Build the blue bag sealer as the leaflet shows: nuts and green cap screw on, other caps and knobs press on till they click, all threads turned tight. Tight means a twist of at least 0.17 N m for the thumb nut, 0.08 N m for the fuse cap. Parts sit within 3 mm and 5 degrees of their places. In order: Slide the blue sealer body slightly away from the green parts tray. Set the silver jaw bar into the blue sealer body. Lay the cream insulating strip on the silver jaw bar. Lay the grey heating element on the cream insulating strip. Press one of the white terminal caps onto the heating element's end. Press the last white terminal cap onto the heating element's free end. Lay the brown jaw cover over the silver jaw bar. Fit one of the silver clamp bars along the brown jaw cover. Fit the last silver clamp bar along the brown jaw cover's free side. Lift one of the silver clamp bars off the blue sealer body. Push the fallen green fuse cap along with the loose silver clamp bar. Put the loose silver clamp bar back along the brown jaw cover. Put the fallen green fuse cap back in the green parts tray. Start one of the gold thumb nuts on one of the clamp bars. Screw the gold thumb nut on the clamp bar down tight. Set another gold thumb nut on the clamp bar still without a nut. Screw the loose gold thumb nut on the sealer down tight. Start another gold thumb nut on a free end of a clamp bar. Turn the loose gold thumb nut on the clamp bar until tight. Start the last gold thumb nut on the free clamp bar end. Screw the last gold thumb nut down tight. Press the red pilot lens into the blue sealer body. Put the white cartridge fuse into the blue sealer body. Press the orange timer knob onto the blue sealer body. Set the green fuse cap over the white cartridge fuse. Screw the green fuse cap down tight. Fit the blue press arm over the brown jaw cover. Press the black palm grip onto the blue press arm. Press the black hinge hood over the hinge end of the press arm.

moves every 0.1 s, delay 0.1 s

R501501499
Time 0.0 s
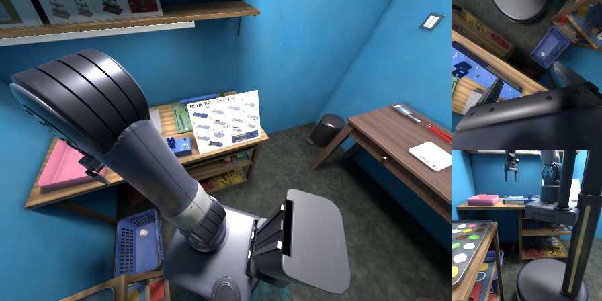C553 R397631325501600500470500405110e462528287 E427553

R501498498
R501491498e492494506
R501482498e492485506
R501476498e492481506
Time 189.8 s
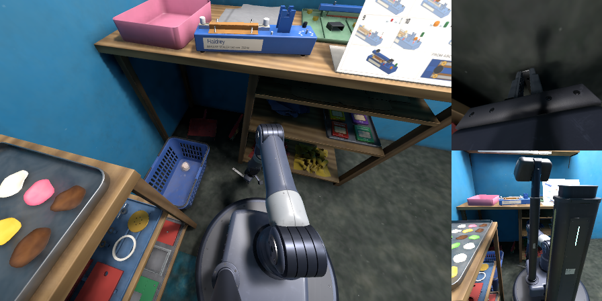C557 R548757351500600500435500424016e547613340 E514556

R553499490500502499500
R549499496500504500500
R544500504500505500500
R534500514500507500500
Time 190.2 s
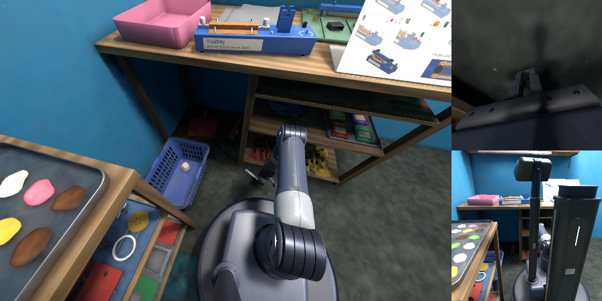C557 R569757349500600500431500428016e566613337 E514556

R522500522500508499500
R511499525501510499500
R503499525501511500500
R496500524501513501500
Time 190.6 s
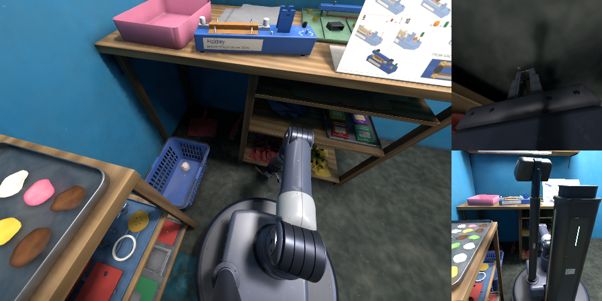C557 R575757360500600500421501438016e568615337 E514556

R490500521500513500500
R485500517500513500500
R482500514501512500500
R483500511501509501500
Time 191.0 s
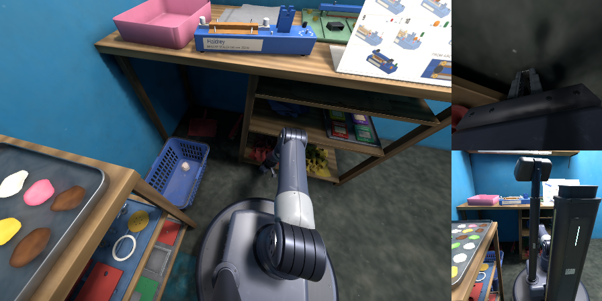C557 R570757368501600500411501455016e562618338 E514556

R485499509500505501500
R490499504500500500500
R495500501501497500500
R499500500501495500500
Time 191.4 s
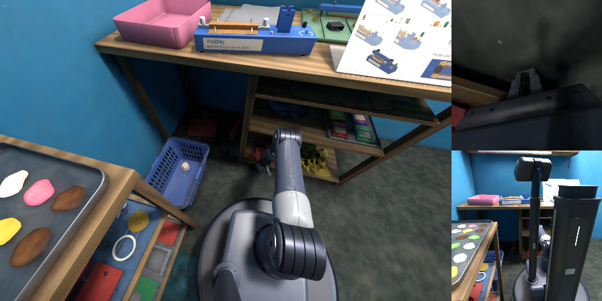C557 R565757370500600500410500457016e559618339 E514556

R499500499500494500500
R499500499500495500500
R499500499500495500500
R499500499500495500500
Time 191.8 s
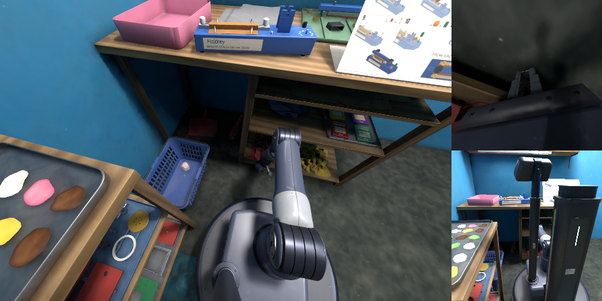C557 R565757370500600500414500450016e559618339 E514556

R499500499500495500500
R499500499501495500500
R500500499501494500500
R500500498500494500500
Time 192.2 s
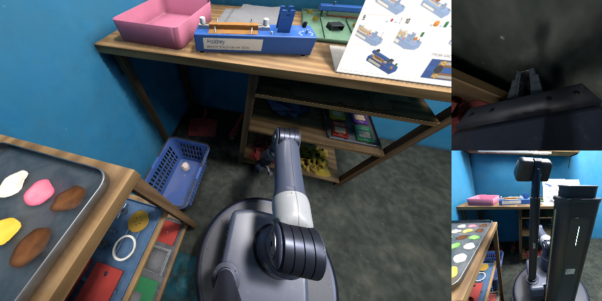C557 R564757370500600501418501443016e559618339 E514556

R501500498500495500500
R501500498500495500500
R501500499500495500500
R501500499500497500500
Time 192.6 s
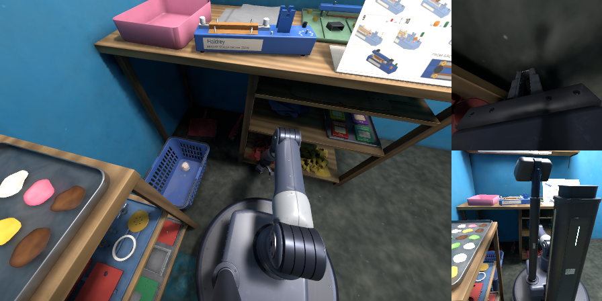C557 R565757369500600500423500437016e559618339 E514556

hold
hold
hold
R501499499500496500500
R502499499500493500500
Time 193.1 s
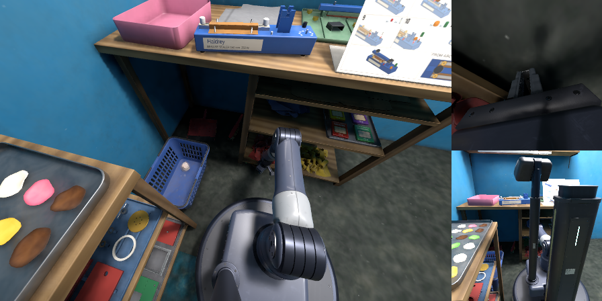C557 R565757369500600500424500435016e559618339 E514556

R503500499501493500500
R503500499501493500500
R503500499500493500500
R502500500500493500500
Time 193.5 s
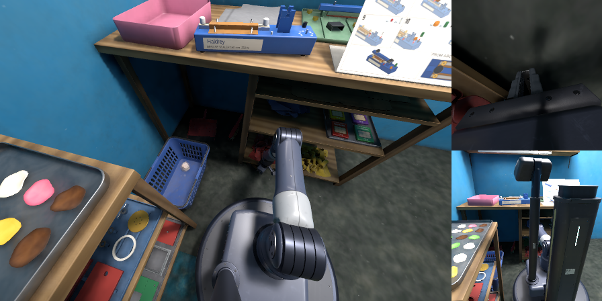C557 R566757369501600501431501427016e560618339 E514556

R502500499500492500500
R501500499500492500500
R501500500500492500500
R500500501500492500500
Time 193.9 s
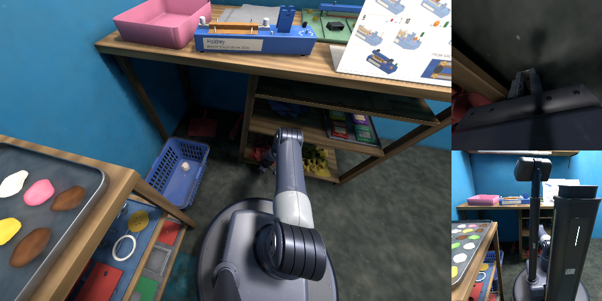C557 R567757369501600500440500420016e561618338 E514556

R500500501500492500500
R499500500501492500500
R499500500501495500500
hold
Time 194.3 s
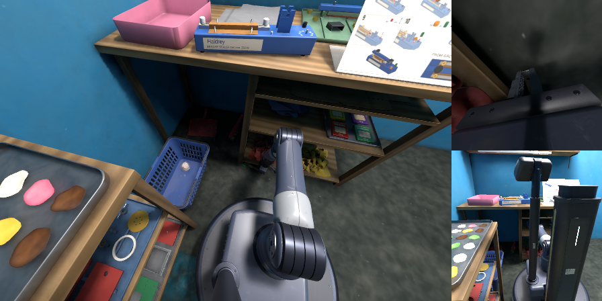C557 R567757369501600501450501414016e560618338 E514556

hold
R500500499500500501500
hold
hold
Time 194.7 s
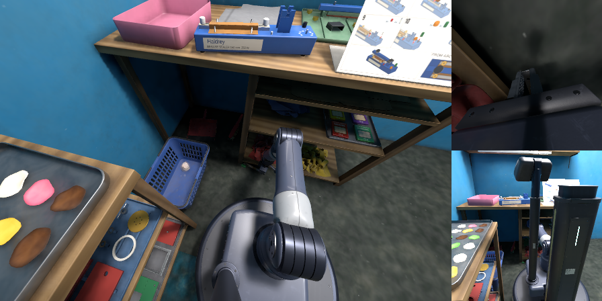C557 R567757369500600501450500413016e561618338 E514556

R500500500500496500500
R501500500500492500500
R501500500500491500500
R500500499500492500500
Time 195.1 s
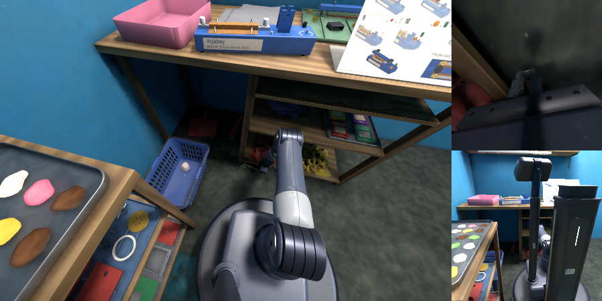C557 R567757369500600500457500410016e561618338 E514556

R499500497500493500500
R499500495500495500500
R498500493500497500500
R498500491500498500500
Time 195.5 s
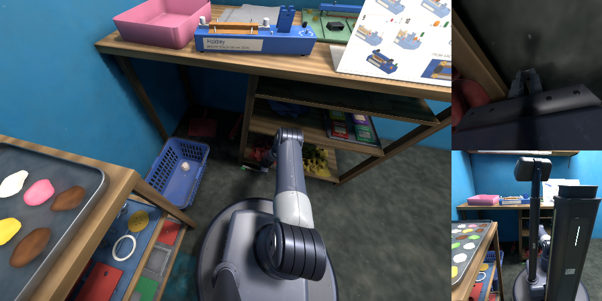C557 R567757368500600500465500406016e561617338 E514556

R497500490
R497500490501499500500
R497500490
R498500490500498500500
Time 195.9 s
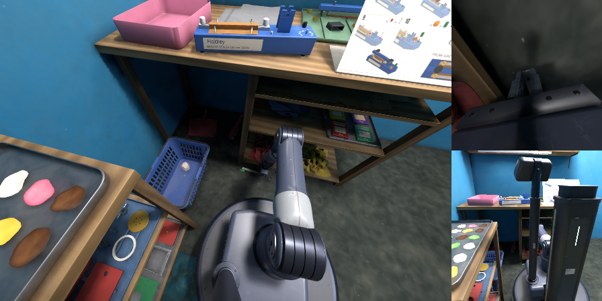C557 R566757364500600501467501406016e560616338 E514556

R498500490
R497500491
R497500491500499500500
R498500491500498500500
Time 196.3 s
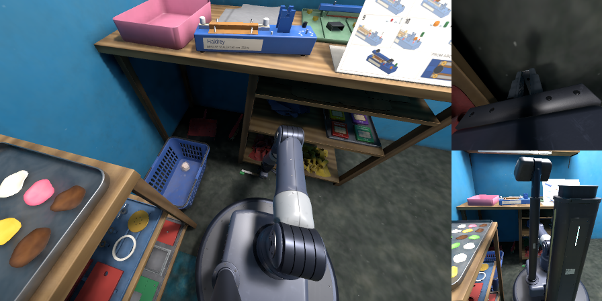C557 R565757360500600500469500405016e560615339 E514556

R499500494
hold
hold
R500500501
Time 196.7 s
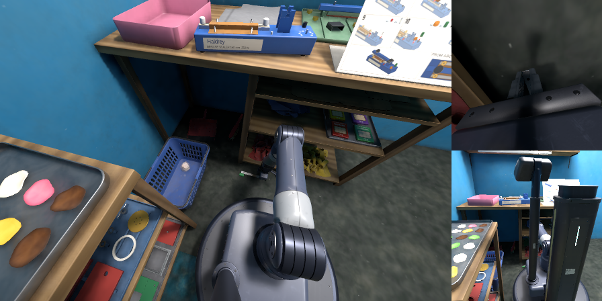C557 R564757358500600500470500404016e560614339 E514556

R500498502
R500492502
R500485501
R498476499
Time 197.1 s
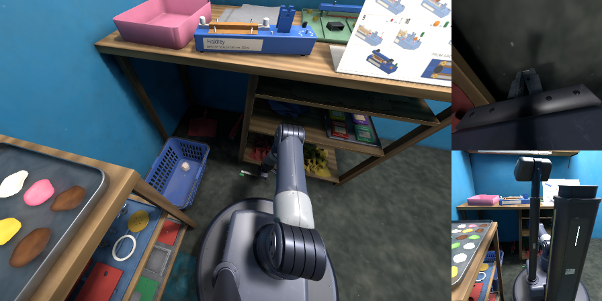C557 R564754359500600500470500404016e560611339 E514556

R494468497
R486459493
R477452489
R470448487500499501500
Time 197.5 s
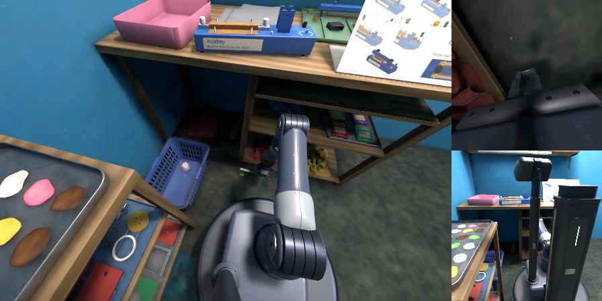C557 R558736356500600501470501404016e555594337 E514556

R466447484500498501500
R465445484500498500500
R465445485499497500500
R467443488499496501500
